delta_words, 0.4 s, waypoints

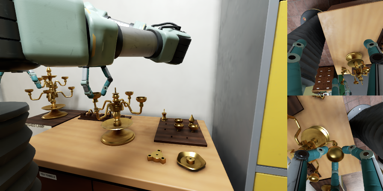R -173 72 471, 1 100 3, -92 2 -40, 37, tips 0 -27 146, 23 13 146, -22 13 146. L -482 45 549, 28 95 -13, -7 15 99, 142, tips 0 82 147, 71 -41 147, -71 -41 147. Base. Camera 1198, 0 18 98, 100 2 0

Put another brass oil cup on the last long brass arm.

R down 9 away 1 tipaway 0 close 15t500512495i484491493m516491493 L right 0 tipaway 0 B500500500
